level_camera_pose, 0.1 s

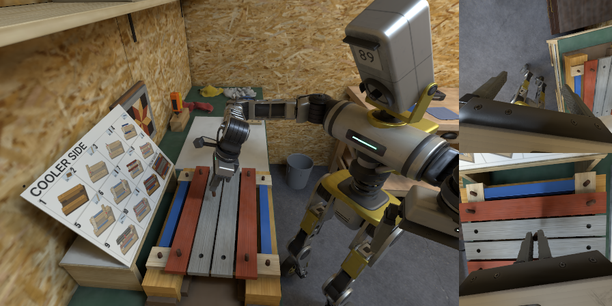R -57 514 519, -34 94 -2, -8 -1 100, 11. L 289 348 183, 1 100 0, -86 1 51, 110. Base. Camera 737, -1 60 80, 100 1 0
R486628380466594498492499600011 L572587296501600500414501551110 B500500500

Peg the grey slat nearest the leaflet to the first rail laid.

R484628366466594496491500600000
